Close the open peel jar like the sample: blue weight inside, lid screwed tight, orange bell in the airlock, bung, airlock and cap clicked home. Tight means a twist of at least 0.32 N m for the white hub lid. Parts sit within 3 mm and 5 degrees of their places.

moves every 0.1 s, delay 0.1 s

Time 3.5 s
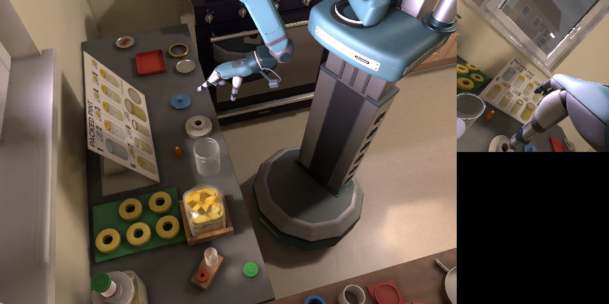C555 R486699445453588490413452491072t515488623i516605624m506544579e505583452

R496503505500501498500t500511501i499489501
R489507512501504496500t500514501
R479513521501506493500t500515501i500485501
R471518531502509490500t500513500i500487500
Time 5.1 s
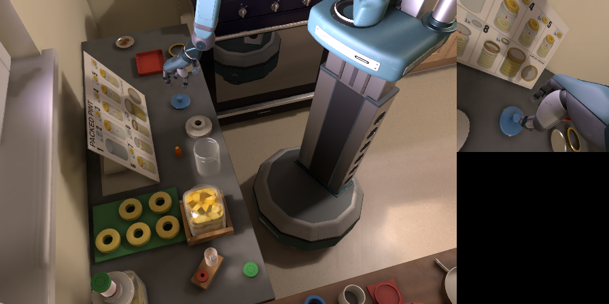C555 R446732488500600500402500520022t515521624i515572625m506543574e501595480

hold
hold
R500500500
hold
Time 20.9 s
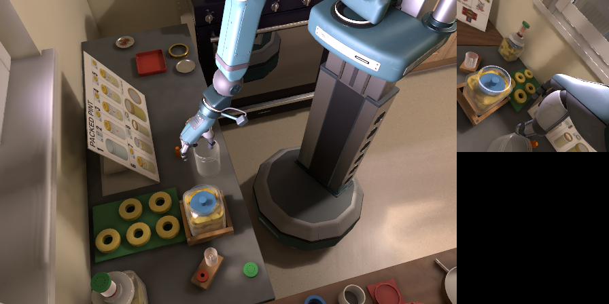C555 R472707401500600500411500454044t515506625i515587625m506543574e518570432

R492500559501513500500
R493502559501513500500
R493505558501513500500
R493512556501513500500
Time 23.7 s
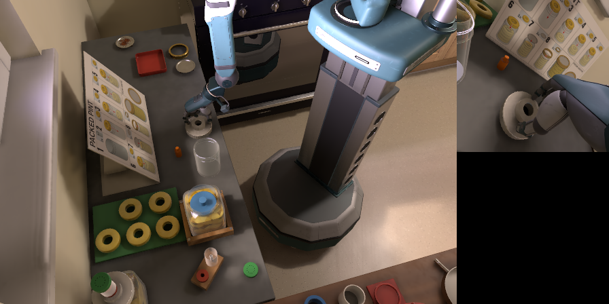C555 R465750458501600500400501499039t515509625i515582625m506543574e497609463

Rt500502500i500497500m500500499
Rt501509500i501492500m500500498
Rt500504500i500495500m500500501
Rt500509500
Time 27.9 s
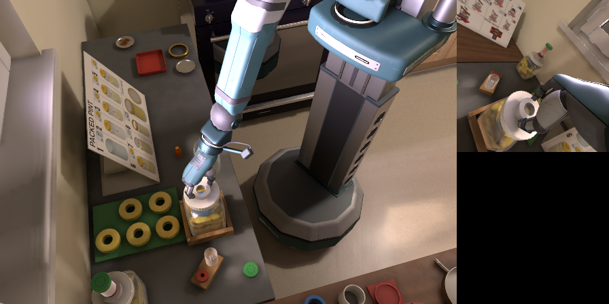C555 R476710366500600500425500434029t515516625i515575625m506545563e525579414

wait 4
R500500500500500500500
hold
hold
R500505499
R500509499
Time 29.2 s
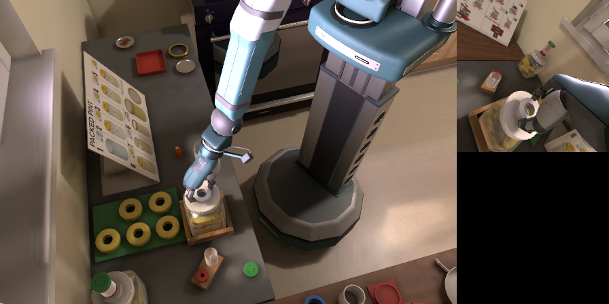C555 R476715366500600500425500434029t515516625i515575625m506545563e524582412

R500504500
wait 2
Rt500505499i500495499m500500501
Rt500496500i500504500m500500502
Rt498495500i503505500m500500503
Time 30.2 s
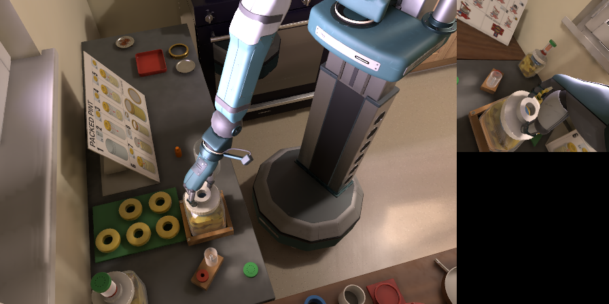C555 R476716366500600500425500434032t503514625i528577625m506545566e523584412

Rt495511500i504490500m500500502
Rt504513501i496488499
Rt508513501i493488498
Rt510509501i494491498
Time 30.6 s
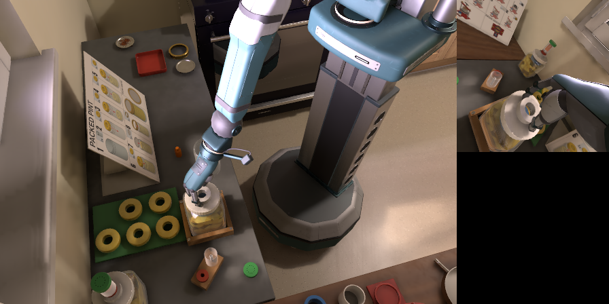C555 R476716366500600500425500434017t494523624i536567626m506544568e523584412

Rt511507501i493492498
R499500500t512506500i492493497m500500501
Rt513506500i490494498
Rt515507499i489494497
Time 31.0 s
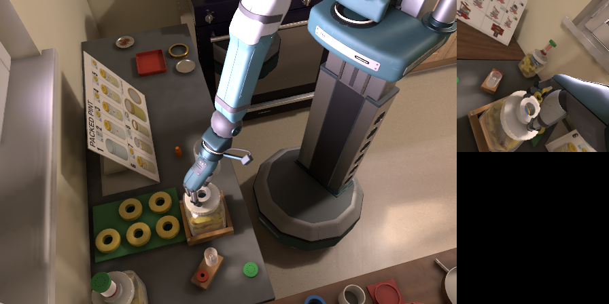C555 R476716366500600500425500434020t497522625i532568625m506544569e523584412

Rt516508499i489493498
Rt516509499i489492498
Rt515511498i491490498
Rt512512498
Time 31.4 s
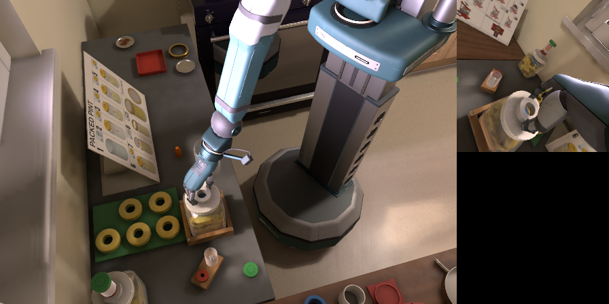C555 R476716366500600500425500434029t511516625i518574626m506544569e523584412

Rt506500500i496501500
Rt504497500i498504500
Rt502496500i499505500
Rt495497500i505503500
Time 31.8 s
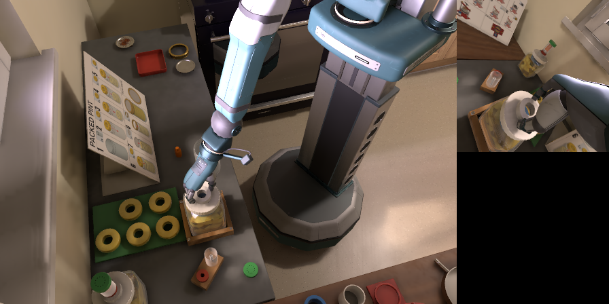C555 R476716366500600500425500434032t517514625i514577626m506544569e523584412

Rt484501500i514499500
Rt478507500i521493500
Rt480510499i519491500
Rt490511499i509490500
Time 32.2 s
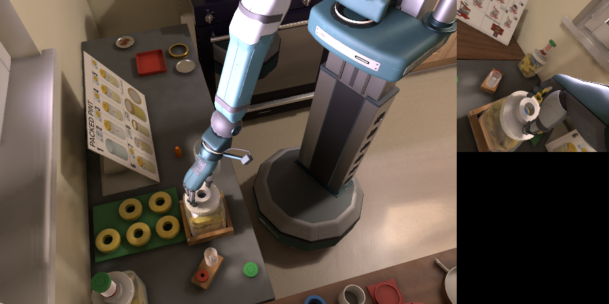C555 R476716366500600500425500434030t499515625i531575626m506544569e523584412

Rt501512500i500489499
Rt507513501i493488498
Rt510509502i493490498
Rt510508501i493491498
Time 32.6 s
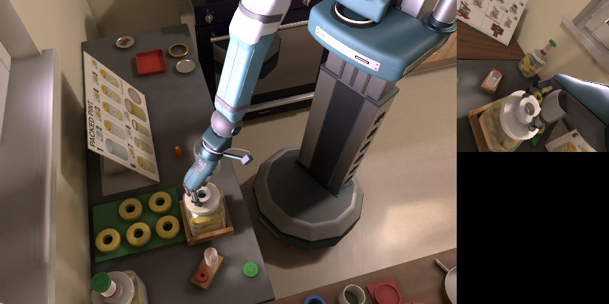C555 R476716366500600500425500434017t494524624i536567626m506544569e523584412

Rt512507501i493492498
Rt513507500i491493497
Rt515506499i490493497
Rt516507498i489493497
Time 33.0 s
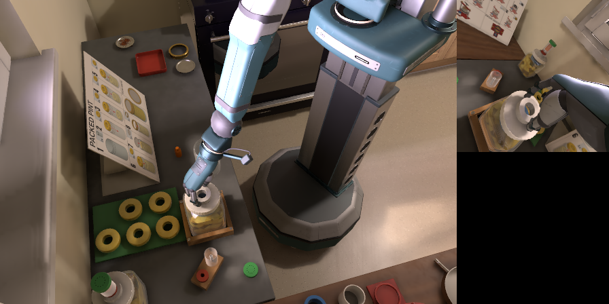C555 R476716366500600500425500434021t498521625i531570626m506544569e523584412

Rt516508499i488492498
Rt516510499i490491498
Rt514512498i493490498
Rt508500500i495501500
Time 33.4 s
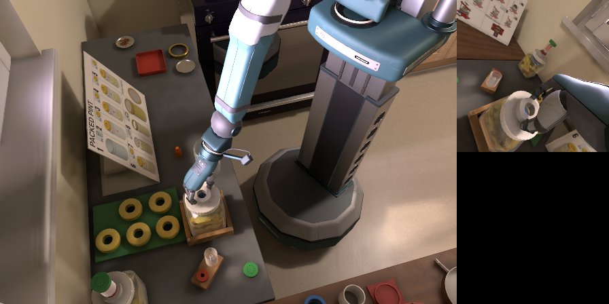C555 R476716366500600500425500434028t511516625i517574626m506544569e523584412

Rt505497500i497503500
Rt503496500i498505500
R500500500t498497500i502503500
Rt489499500i511501500
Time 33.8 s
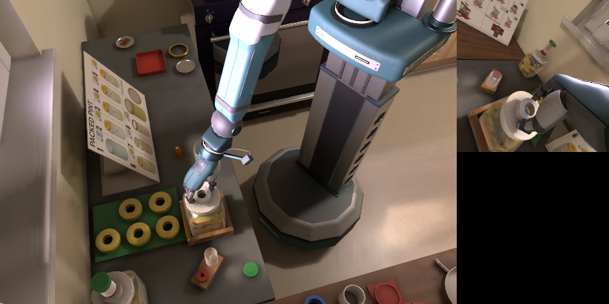C555 R476716366500600500425500434033t517513625i513578626m506544569e523584412

Rt480504500i520496500
Rt478509499i521491500
Rt485511499i513491500
Rt497512499i503489499
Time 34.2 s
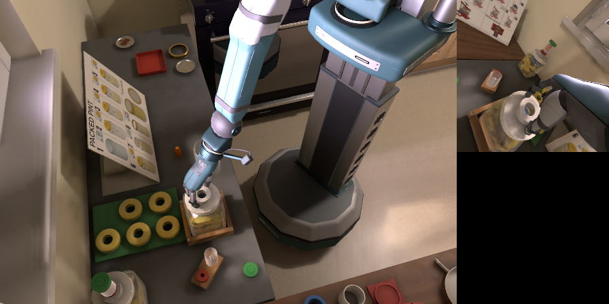C555 R476716366500600500425500434027t495517625i535573626m506544569e523584412

Rt505513501i495488498
Rt509513501i493488498
Rt510508501i493491498
R500500500t511508501i493492498
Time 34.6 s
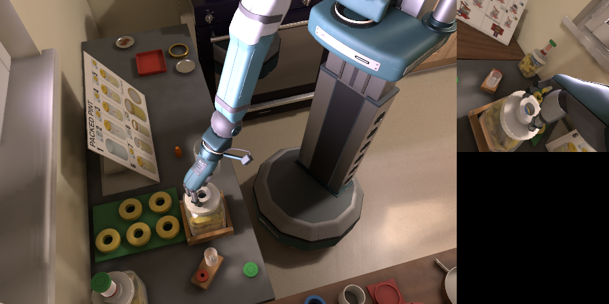C555 R476716366500600500425500434017t494524625i535567626m506544569e523584412

Rt512506500i491493497
Rt514506500i490493498
Rt516507499i489493498
Rt517508499i489492498
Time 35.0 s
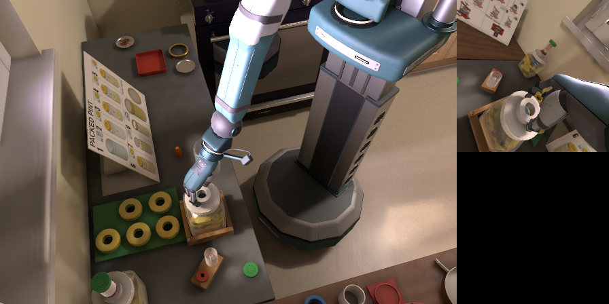C555 R476716365500600500425500434023t499520625i529571626m506544569e523584412

Rt516510499i489491498
Rt515512498i492490498
Rt512513498i495489498
Rt507500500i497501500
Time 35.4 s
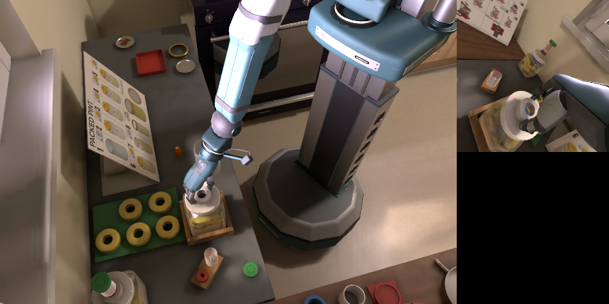C555 R476716366500600500425500434029t512515625i516575626m506544569e523584412

Rt504497500i498504500
Rt502497500i500504500
Rt493498500i507502500
Rt483502500i516498500
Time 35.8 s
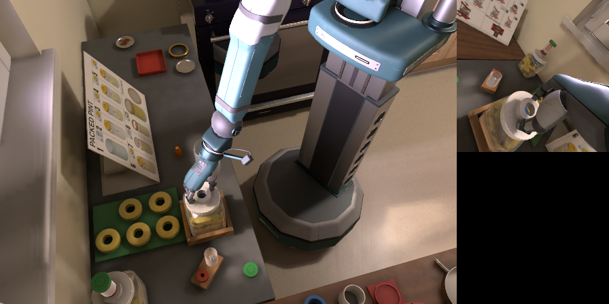C555 R476716366500600500425500434034t517513625i514579626m506544569e523584412

Rt477507499i521493499
Rt482510499i517491500
Rt492511499i507490499
Rt503513501i499489499
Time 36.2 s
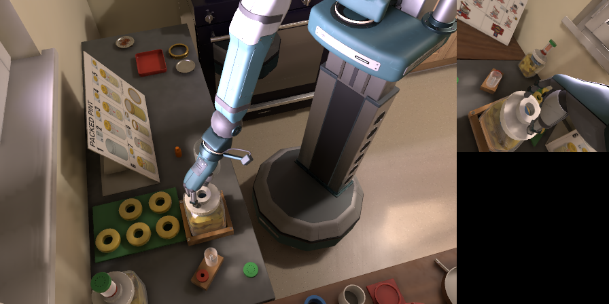C555 R476716366500600500425500434024t493519624i536572626m506544569e523584412

Rt508513501i494487498
Rt510509501i494491498
Rt510507501i493492498
Rt511506500i492493498
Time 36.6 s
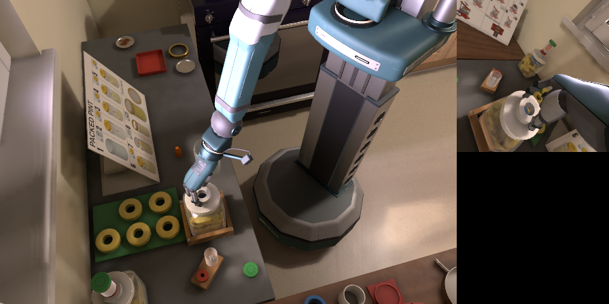C555 R476716366500600500425500434017t495524625i535567625m506544569e523584412

Rt513506500i490494498
Rt515506500i490494498
R500500501t516507499i489493498
Rt516509499i489492498
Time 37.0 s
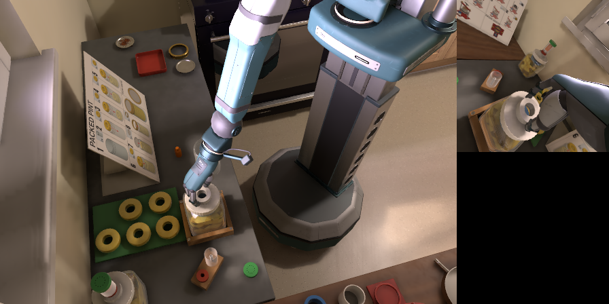C555 R476716365500600500425500434024t501519625i527571626m506544569e523584412

Rt515510498i490491498
Rt513512498
Rt508500500i496501500
Rt505497500i498504500
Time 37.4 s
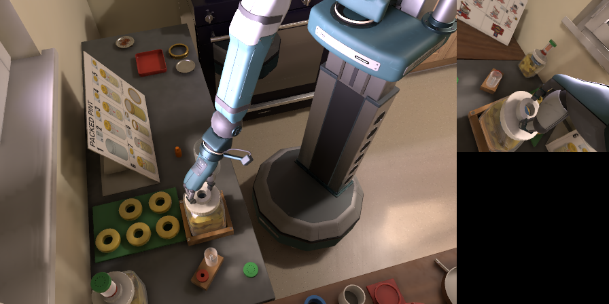C555 R476717366500600500425500434029t514516625i515574626m506544569e523584412

Rt503496500i499505500
Rt496497500i503503500
Rt486500500i512500500
Rt478505500i520494500
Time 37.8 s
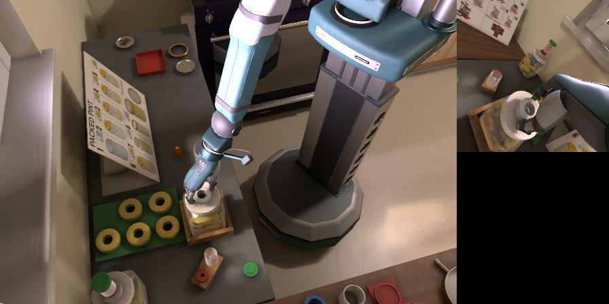C555 R476716366500600500425500434035t515512625i515579626m506544569e523584412

Rt479509499i520491500
Rt488510499i511491500
Rt500512500i502489499
Rt507513501i495488498
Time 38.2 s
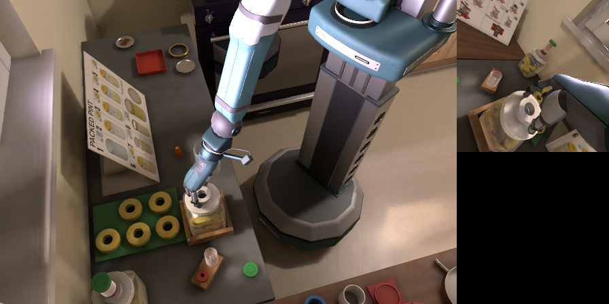C555 R476716366500600500425500434022t492521624i536570626m506544569e523584412

Rt508513501i493488498
Rt510508501i493491498
Rt511507501i492492498
Rt513506500i491492497
Rt514507499i489493497
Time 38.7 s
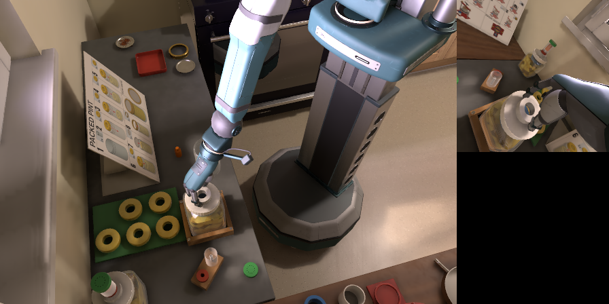C555 R476716366500600500425500434019t495523625i534568626m506544569e523584412

Rt516507499i489493498
Rt516508499i489492498
Rt516510499i490490498
Rt514512498i492489498
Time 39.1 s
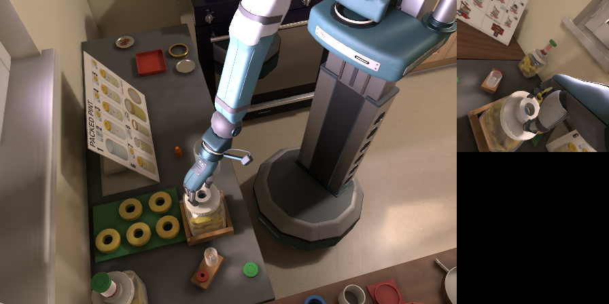C555 R476717366500600500425500434027t506517625i523573626m506544569e523584412

hold
Rt505498500i497502500
R500499500t503495500i499504500
Rt500496500i501504500
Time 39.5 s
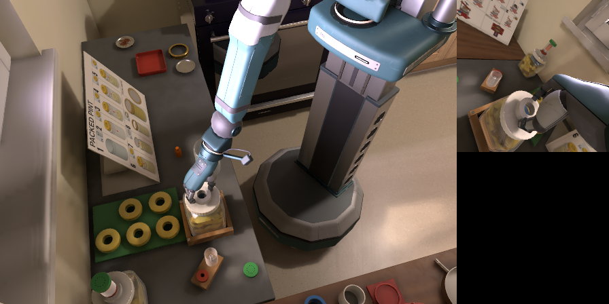C555 R476717366500600500425500434029t516516625i514575626m506544569e523584412

Rt491498500i509502500
Rt481503500i518497500
Rt477508499i521492500
Rt484511499i515491500
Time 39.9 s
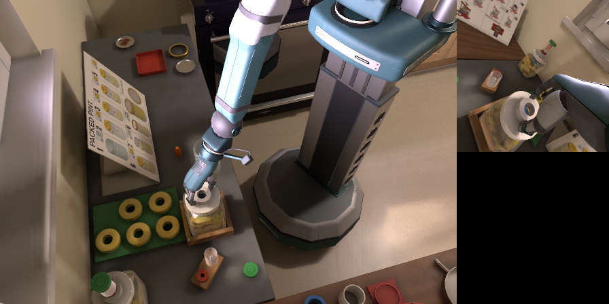C555 R476716366500600500425500434034t508512625i523578626m506544569e523584412

Rt495512499i505490499
Rt505513500i497488498
Rt508513501i493487498
Rt510508501i494491498
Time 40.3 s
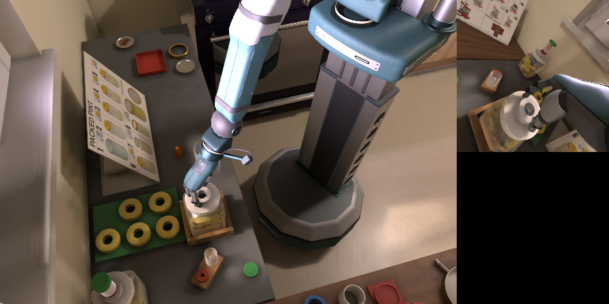C555 R476716366500600500425500434017t494524624i536567625m506544569e523584412

R500500500t510507501i493492498
Rt511506500i491493497
Rt513506500i490494498
Rt515506499i489494498
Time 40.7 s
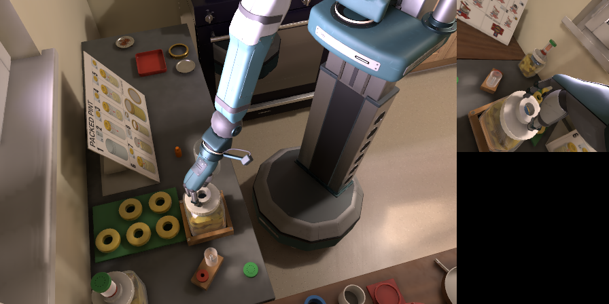C555 R476717366500600500425500434019t496523625i533568625m506544569e523584412

Rt516507499i489493498
Rt516509499i489491498
Rt515511498i491490498
Rt513512498i494489498
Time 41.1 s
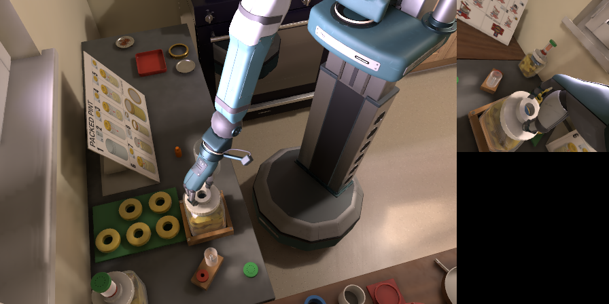C555 R476717366500600500425500434028t507517625i521574626m506544569e523584412

Rt507500500i496501500
Rt504497500i498504500
Rt502496500i499504500
Rt494497500i505503500
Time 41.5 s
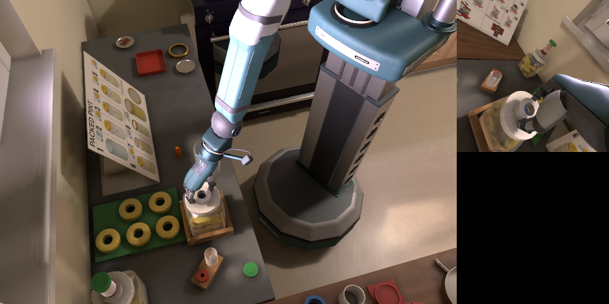C555 R476717366500600500425500434031t517515625i514577626m506544569e523584412

Rt485501500i515499500
Rt477506500i521494500
Rt480510499i519491500
Rt490511499i509490499
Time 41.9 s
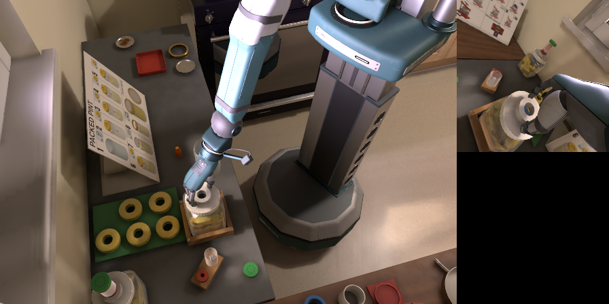C555 R476717366500600500425500434033t503513625i527577626m506544569e523584412

R500501500t501513500i499488499
Rt508513501i494487498
R500500500t510509501i493490498
Rt510507501
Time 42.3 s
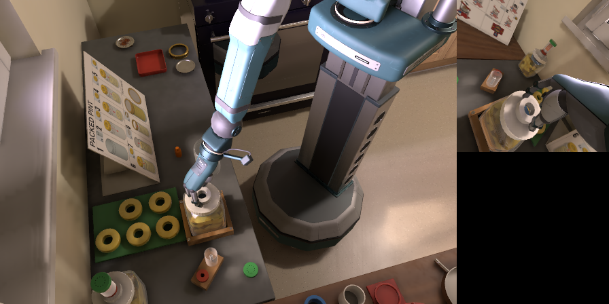C555 R476717366500600500425500434017t494524624i536567625m506544569e523584412

Rt511506501i492492498
Rt513506500i491493498
Rt515506500i490494498
Rt516507499i489494497
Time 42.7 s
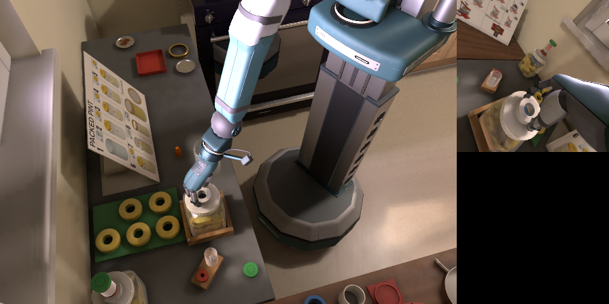C555 R476717366500600500425500434020t497522625i532569626m506544569e523584412

Rt517508498i489492497
Rt516510498i490491498
Rt514511498i493490498
Rt508500500i495501500
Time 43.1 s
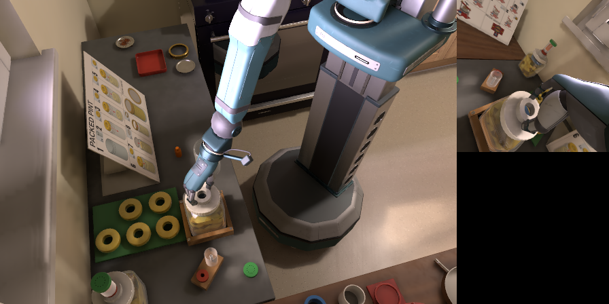C555 R476717366500600500425500434028t509517625i519574625m506544569e523584412

Rt505497500i497503500
Rt504496500i499505500
Rt498497500i502503500
Rt488499500i511501500
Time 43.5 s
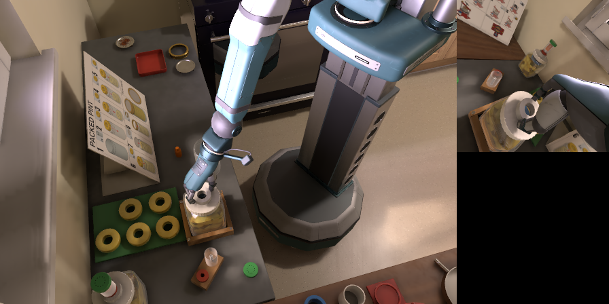C555 R476717366500600500425500434032t517514625i513578625m506544569e523584412

Rt479504500i519495500
Rt478509499i521491500
Rt486510499i513491500
Rt497512500i503490499
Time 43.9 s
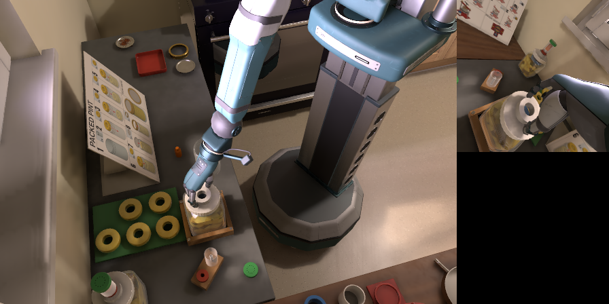C555 R476717366500600500425500434030t498515625i532575626m506544569e523584412

Rt506513501i496488498
Rt508513501i493488498
Rt510508501i493490498
Rt511507501i493491498
